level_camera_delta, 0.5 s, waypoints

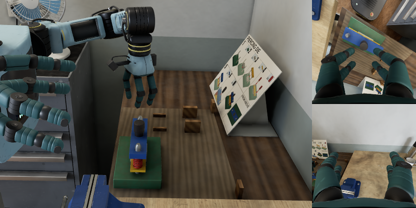R -115 205 371, 94 29 17, 16 4 -99, 112, tips 19 -66 131, 19 66 131, -19 66 131, -19 -66 131. L -33 448 845, 0 100 0, -47 0 88, 41, tips 19 28 131, 19 -29 131, -19 -28 131, -19 28 131. Base. Camera 704, 2 48 87, 100 -3 0

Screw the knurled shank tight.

done
